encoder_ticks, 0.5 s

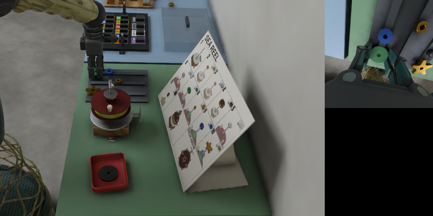R joints 141 -10 66 105 -38 -56 68, 449 309 30, 0 -1 -100, 30 -95 1, 44. Torso joints 416. Camera 926 -758 881, -15 73 -67, 97 25 6
3656,1934,2794,3242,1613,1412,2826,44,416

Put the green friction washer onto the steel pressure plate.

3682,1971,2835,3211,1641,1333,2809,36,417
